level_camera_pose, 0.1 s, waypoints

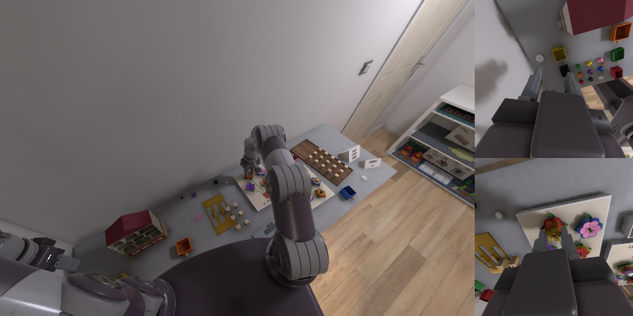R 68 794 562, 0 100 -1, 86 1 51, 29. L -500 574 79, 0 100 0, 100 0 2, 48. Base. Head -17 50. Camera 866, 0 76 64, 100 0 0
R517699391500600499586501551029 L375644270500600500600500502048 B500500500 E500500

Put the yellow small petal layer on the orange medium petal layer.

R517699391500600499586501551028 L375643270500600500600500503048 E501500
